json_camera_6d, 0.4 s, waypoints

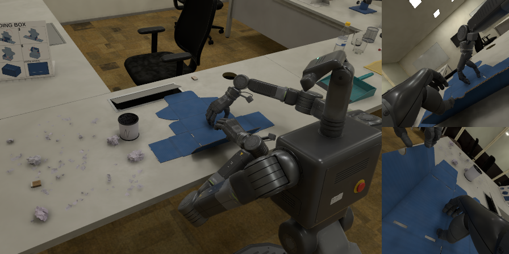R 131 -19 1576, -6 78 62, -90 23 -38, 43, tips 15 18 125, 22 77 126, 4 77 125, -12 77 122, -28 79 109. L 143 24 1378, -35 26 90, 34 93 -14, 32, tips 20 -26 123, 21 -73 125, 4 -72 125, -12 -73 122, -28 -75 109. Base. Camera 963, 6 -79 -61
{"right": {"position": [0.131, -0.019, 1.576], "rotation": [0.434, 0.582, -0.688, -0.899, 0.225, -0.377], "gripper": 0.043, "thumb": [0.015, 0.018, 0.125], "index": [0.022, 0.077, 0.126], "middle": [0.004, 0.077, 0.125], "ring": [-0.012, 0.077, 0.122], "little": [-0.028, 0.079, 0.109]}, "left": {"position": [0.143, 0.024, 1.378], "rotation": [0.874, -0.260, 0.411, 0.342, 0.929, -0.139], "gripper": 0.032, "thumb": [0.020, -0.026, 0.123], "index": [0.021, -0.073, 0.125], "middle": [0.004, -0.072, 0.125], "ring": [-0.012, -0.073, 0.122], "little": [-0.028, -0.075, 0.109]}, "base": [0.000, 0.000, 0.000]}

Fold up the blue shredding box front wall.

{"right": {"position": [0.132, -0.007, 1.584], "rotation": [0.439, 0.573, -0.692, -0.897, 0.230, -0.378], "gripper": 0.040, "thumb": [0.018, 0.021, 0.125], "index": [0.022, 0.076, 0.126], "middle": [0.004, 0.076, 0.126], "ring": [-0.012, 0.078, 0.122], "little": [-0.027, 0.079, 0.109]}, "left": {"position": [0.112, -0.011, 1.420], "rotation": [0.874, -0.258, 0.412, 0.333, 0.935, -0.119], "gripper": 0.035, "thumb": [0.016, -0.021, 0.125], "index": [0.021, -0.073, 0.125], "middle": [0.004, -0.073, 0.125], "ring": [-0.012, -0.073, 0.122], "little": [-0.028, -0.075, 0.109]}, "base": [0.000, 0.000, 0.000]}
